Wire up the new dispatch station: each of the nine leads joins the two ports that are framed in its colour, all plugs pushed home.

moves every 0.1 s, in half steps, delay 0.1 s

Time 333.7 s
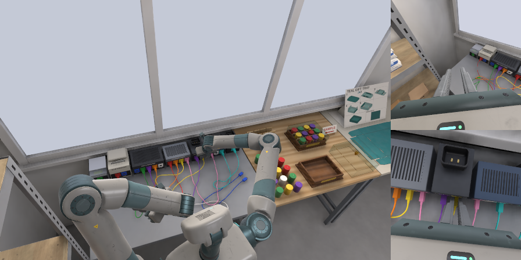C545 R523826516490594533596500530012e602731463 L445735383425558533540500591030e427652341

hold
R501496494500500500510
hold
hold
hold
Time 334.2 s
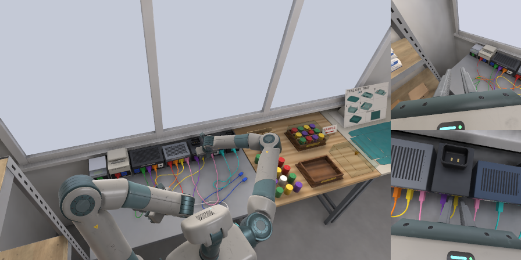C545 R523826516490594533596500530022e603731463 L446735383425557533541500591030e427652340

R498494498
R499482492
R505462485500502500511
R526438468502516500500
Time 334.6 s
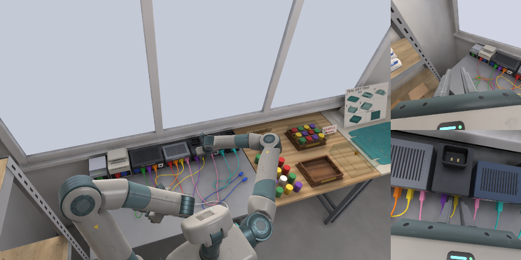C545 R523825515490594533596500530022e603731463 L446735383425557533541500591030e427652340

R550424454504532501500e543460475
R583438439506548499500
R610464433506560499500
R627488430506566499500
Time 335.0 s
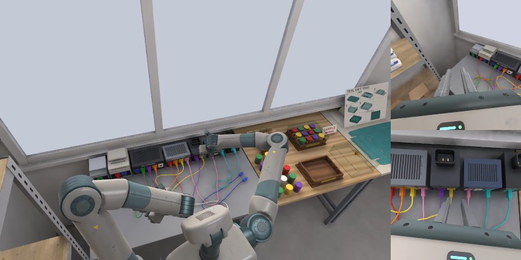C545 R531813509495593536599500513033e611725459 L446735383425557533540500591030e427652340

R631496433506566499500e584532459
R633500431507566497500
R633500431507566495500
R633504431507568495500
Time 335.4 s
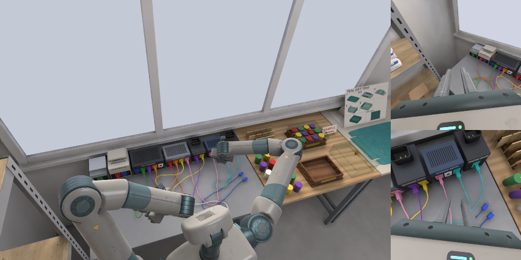C545 R554812497511591539596500473033e627729451 L446735383425557533540500591030e426652340

R631510431505568495500
R622530435505566495500
R607550441505560493500
R578554456503546492500e518522487
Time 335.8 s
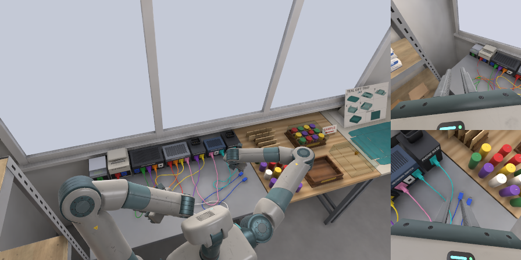C545 R578814485528590535577501436033e640735442 L446735383425557533541500591030e426652340

R547544471501530494500
R521524485500514498500
hold
hold
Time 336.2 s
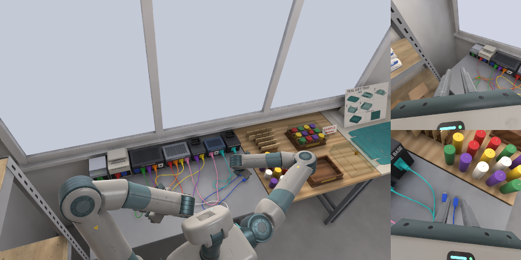C545 R589823480538588528561499421033e642739441 L446735383425558533541500591030e426652340

hold
hold
R500506498
R500514500
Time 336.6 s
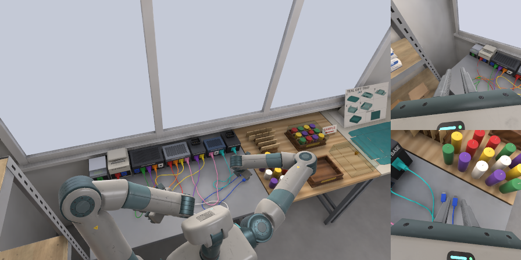C545 R589823479538588528561500421033e642739440 L446735383425557533541500591030e426652340

R500528500e497518506
R500536500e495522507
R500536498e497520506
R498528498
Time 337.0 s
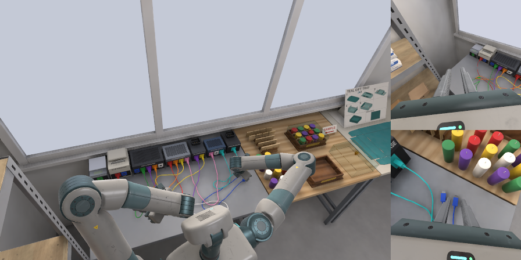C545 R589828480538588528561499421033e642741441 L446735383425557533541500591030e426652341

R496516497
R498508498
hold
hold
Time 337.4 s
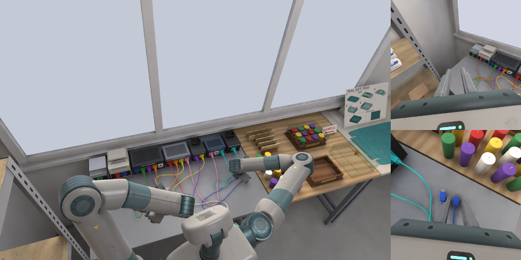C545 R589832480538588528561499421033e641743442 L446735383425557533541500591030e426652340

hold
hold
R498496498500500500467
hold
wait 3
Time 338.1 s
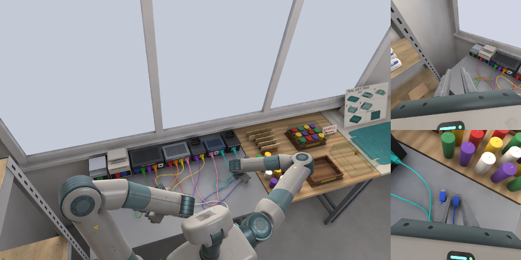C545 R589832480538588528561499421018e641743442 L446735383425557533541500591030e426652340

hold
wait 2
R498482498
R498460498
R498420498502500500500
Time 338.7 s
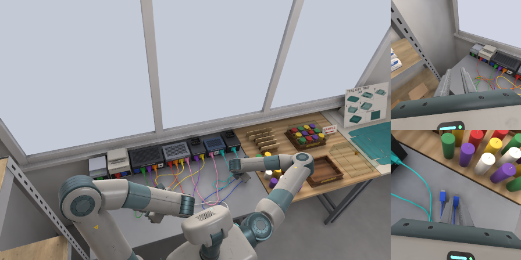C545 R589831480538588528561499421017e641743442 L446735383425557533541500591030e426652340

R499388496
R491364492502498498500
R480358488503496496500e496454499
R464356484502492498500e485446508
